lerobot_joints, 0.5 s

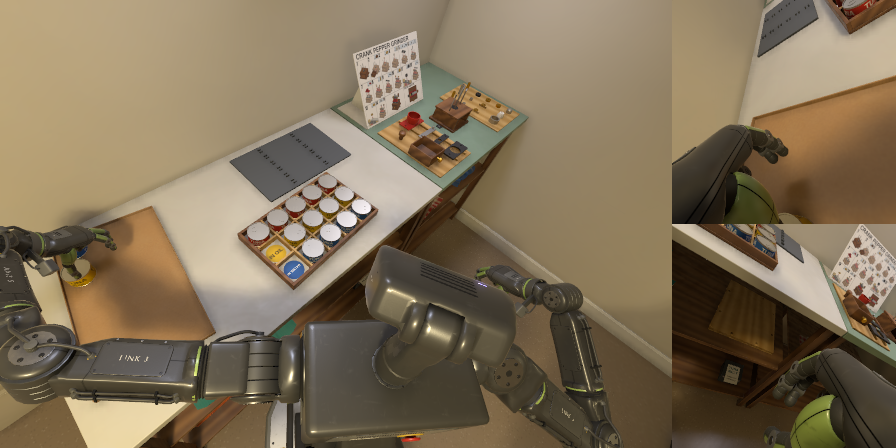R joints -48 48 64 134 88 -73 -16, 275 -397 35, 7 5 -100, 92 38 9, 28, tips 15 25 124, 24 68 125, 6 69 125, -10 40 66, -22 39 59. L joints 7 100 -20 55 -39 72 106, 355 666 78, 0 0 -100, -88 48 0, 83, tips 15 2 124, 24 -95 126, 6 -96 125, -10 -41 66, -22 -39 59. Torso joints 349. Base. Camera -90 165 851, 59 -14 -80, -7 -99 12
{"right_j1.pos": -48.1, "right_j2.pos": 48.5, "right_j3.pos": 64.0, "right_j4.pos": 133.9, "right_j5.pos": 87.6, "right_j6.pos": -73.2, "right_j7.pos": -15.6, "right_grip.pos": 29, "right_thumb_x.pos": 15.3, "right_thumb_y.pos": 25.2, "right_thumb_z.pos": 124.2, "right_index_x.pos": 23.7, "right_index_y.pos": 68.3, "right_index_z.pos": 125.4, "right_middle_x.pos": 5.9, "right_middle_y.pos": 68.7, "right_middle_z.pos": 124.8, "right_ring_x.pos": -9.7, "right_ring_y.pos": 40.4, "right_ring_z.pos": 65.8, "right_little_x.pos": -21.7, "right_little_y.pos": 39.2, "right_little_z.pos": 59.5, "left_j1.pos": 7.2, "left_j2.pos": 99.5, "left_j3.pos": -20.4, "left_j4.pos": 55.0, "left_j5.pos": -39.2, "left_j6.pos": 71.9, "left_j7.pos": 106.1, "left_grip.pos": 86, "left_thumb_x.pos": 14.5, "left_thumb_y.pos": 2.3, "left_thumb_z.pos": 124.4, "left_index_x.pos": 24.0, "left_index_y.pos": -95.5, "left_index_z.pos": 125.5, "left_middle_x.pos": 6.5, "left_middle_y.pos": -95.6, "left_middle_z.pos": 125.4, "left_ring_x.pos": -9.8, "left_ring_y.pos": -40.6, "left_ring_z.pos": 65.7, "left_little_x.pos": -21.6, "left_little_y.pos": -38.8, "left_little_z.pos": 59.5, "t1.pos": 349.1, "forward.pos": 0.0, "left.pos": 0.0, "turn_left.pos": 0.0}

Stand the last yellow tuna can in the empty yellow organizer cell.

{"right_j1.pos": -48.1, "right_j2.pos": 48.5, "right_j3.pos": 63.9, "right_j4.pos": 133.9, "right_j5.pos": 87.6, "right_j6.pos": -73.2, "right_j7.pos": -15.5, "right_grip.pos": 30, "right_thumb_x.pos": 15.0, "right_thumb_y.pos": 24.9, "right_thumb_z.pos": 123.9, "right_index_x.pos": 23.8, "right_index_y.pos": 68.7, "right_index_z.pos": 125.1, "right_middle_x.pos": 5.9, "right_middle_y.pos": 68.8, "right_middle_z.pos": 124.8, "right_ring_x.pos": -9.8, "right_ring_y.pos": 40.1, "right_ring_z.pos": 65.4, "right_little_x.pos": -21.6, "right_little_y.pos": 39.3, "right_little_z.pos": 59.5, "left_j1.pos": -29.7, "left_j2.pos": 99.9, "left_j3.pos": 9.4, "left_j4.pos": 38.1, "left_j5.pos": -32.6, "left_j6.pos": 74.9, "left_j7.pos": 101.2, "left_grip.pos": 86, "left_thumb_x.pos": 14.7, "left_thumb_y.pos": 3.0, "left_thumb_z.pos": 124.2, "left_index_x.pos": 24.0, "left_index_y.pos": -96.1, "left_index_z.pos": 125.6, "left_middle_x.pos": 6.5, "left_middle_y.pos": -96.1, "left_middle_z.pos": 125.3, "left_ring_x.pos": -9.8, "left_ring_y.pos": -40.6, "left_ring_z.pos": 65.6, "left_little_x.pos": -21.0, "left_little_y.pos": -38.8, "left_little_z.pos": 59.5, "t1.pos": 349.1, "forward.pos": 0.0, "left.pos": 0.0, "turn_left.pos": 0.0}
